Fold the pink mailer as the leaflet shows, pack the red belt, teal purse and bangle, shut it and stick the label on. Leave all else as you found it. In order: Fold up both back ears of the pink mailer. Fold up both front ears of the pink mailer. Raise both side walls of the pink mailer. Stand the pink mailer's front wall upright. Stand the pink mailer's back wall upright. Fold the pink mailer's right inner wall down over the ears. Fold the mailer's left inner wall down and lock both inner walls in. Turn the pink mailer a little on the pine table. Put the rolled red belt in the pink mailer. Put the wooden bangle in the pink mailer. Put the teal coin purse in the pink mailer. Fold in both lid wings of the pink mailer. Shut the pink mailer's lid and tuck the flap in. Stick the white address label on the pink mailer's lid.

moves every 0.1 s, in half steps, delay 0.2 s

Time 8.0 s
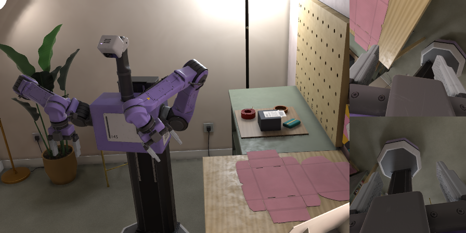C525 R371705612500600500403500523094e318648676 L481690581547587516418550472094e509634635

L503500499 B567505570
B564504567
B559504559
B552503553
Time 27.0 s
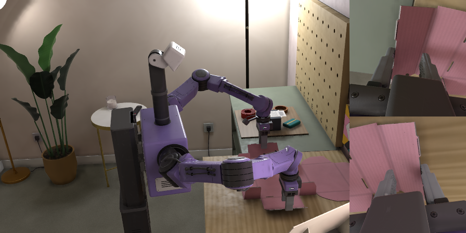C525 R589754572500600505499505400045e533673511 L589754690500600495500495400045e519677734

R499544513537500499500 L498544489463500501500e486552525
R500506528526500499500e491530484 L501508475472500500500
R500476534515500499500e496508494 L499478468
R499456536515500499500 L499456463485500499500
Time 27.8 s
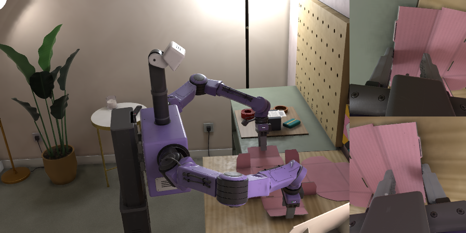C525 R589758570500596527500527404048e528681503 L589758692500597474500474403048e515684739

R503494587 L502496415
R503474572 L502478428489500500500
R497466563 L498466433
R499452564 L500454434e515482482
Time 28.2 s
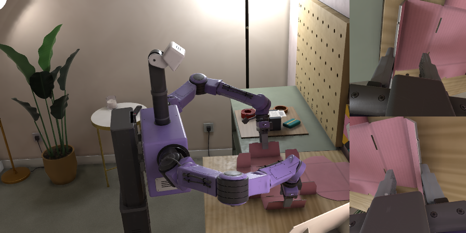C525 R589753580500592538500538408045e529680505 L589753682500593462500462407045e515683738

R501444560e520478527 L500444438e513480482
R500444568 L498442431e517476477
R499448577 L498448420e525476469
R498456583 L500456404
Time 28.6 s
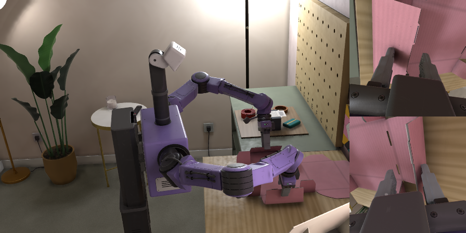C525 R589748589500592540500540408045e533676509 L589748672500592460500460408045e518680735

R499466581 L499470390496500499500
R500478566 L500494382485500499500
R500490549 L499516384470500499500
L499538397455500500500e524560494
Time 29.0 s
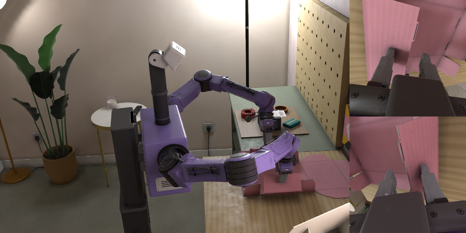C525 R589739601500592540500540408045e537672516 L589740660500592460500460408045e522676730

R500502522504500500500 L499546418452500501500e514580509
R501512543513500501500 L501520470480500501500e507538505
R500526573523500500500 L500486523515500499500
R499544592542500501500 L500462566537500499500
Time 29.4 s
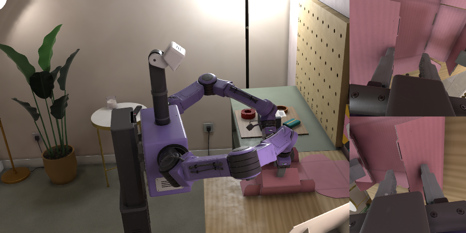C525 R589737608500592540500540408044e540670521 L589742642500584447500447416045e527682726

R500556590554500499500 L500460584541500499500
R501550565548500499500e516584485 L501472571530500501500
R502532535 L502480552519500501500
R503484499504500500500 L501474548522498500500
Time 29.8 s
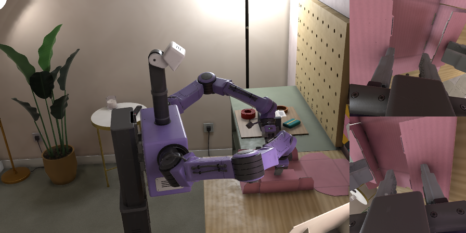C525 R589741619500585552500552415044e544676523 L588740645500587450499450413045e526678726

R501440470481500499500 L502458552530500501500
R499408440462500498500 L500444556537500499500e491452484
R498402420451500500500 L499440553534500500500
R499414401442500500500e469416509 L499448542528500500500
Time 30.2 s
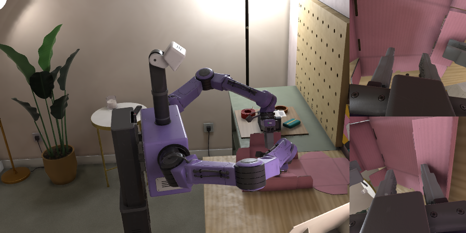C525 R589743623500578562500562422044e544680521 L589736655500593464500464407045e524672726

R500430393440500501500e470426512 L501458532519500501500
R501448396442500500500e473438513 L500468523513500501500
R501460408451500500500e478450513 L501476515
R501474436466502500500 L499484508504500500500
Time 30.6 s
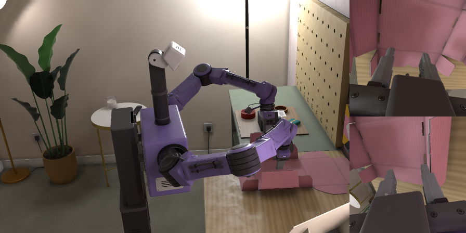C525 R588729610500592539500539408044e539667522 L589727662500598479500479402045e522666724

hold
hold
R500498494
hold
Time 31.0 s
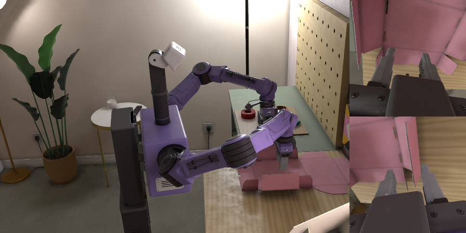C525 R589724599500598519500519402044e536660523 L589724664500598482500482402045e521664724

hold
R500502489497500501500 L502502533502500501500
R499504480496500500500 L505504570504502501500
R498506467494502500500 L509506612504502500500
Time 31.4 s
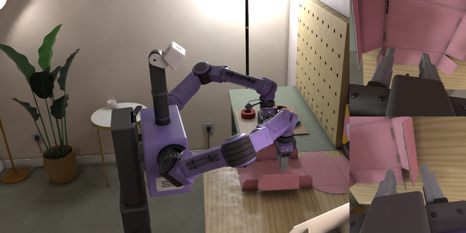C525 R589724598500598518499518402044e536660523 L589724664500599483500483401045e521664724

R495508462494502500500 L510508637506502500500e466522551
R496508456491502501500 L509510651507502498500e463526552
R496514456491502501500 L509516651508504501500e464530549
R498544461 L508544631e474536541
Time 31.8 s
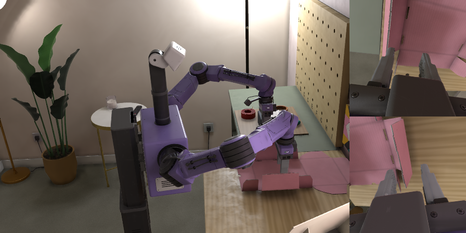C525 R588725593501599515499515401044e535660522 L590725680500599485499485401045e518666729

R499580470497502501500 L506580603e485546535
R500616478502502501500 L504616563500502500500e496554526
R501638487 L502638533498500499500e503558520
R500650500504500500500 L502650507e514558509
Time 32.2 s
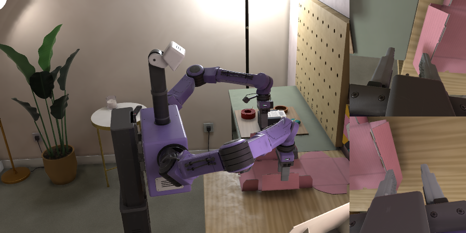C525 R588732587500599512498512401044e534662519 L591732700499599488497488401045e513671736

R499644513 L498644489498500499500e518554503
R498604523 L498604478
R499550532 L497550469
R500500539 L498498461
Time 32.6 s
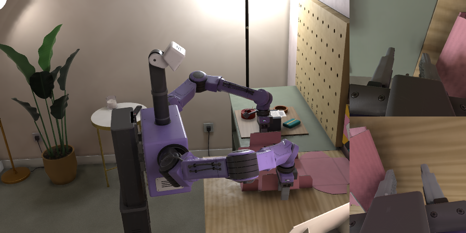C525 R588755587500599513497513401044e538670518 L591755702499599487497487401045e515680738

R499468547e512488526 L496468454
R500458556503500499500 L498458444498500499500
R502462567504500500500 L498462433494500500500
R504474574511500500500 L499474425487500501500
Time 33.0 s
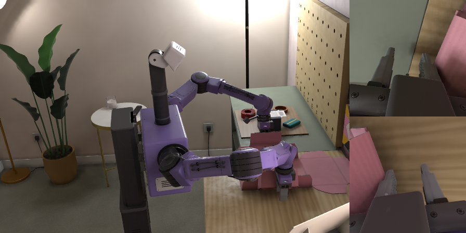C525 R588757592500599513497513401044e542671522 L591757697500599486497486401045e517681737

R502488578520500499500 L498488422480500501500
R502500574528500500500 L498500426474500501500
R500510566532500499500e511536493 L498508433470500501500
R502516552530500499500 L496514447470500501500
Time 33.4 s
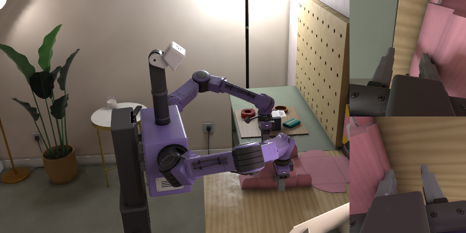C525 R589752605501598520497520402044e544670528 L591752685499598480497480402044e519679734

R502514535524500498500 L498514465476500502500
R501496498504500500500 L499494502494500500500e495510509
R497470463485500501500 L503468537513500499500e489488507
R496434437472500500500 L501434565529500498500
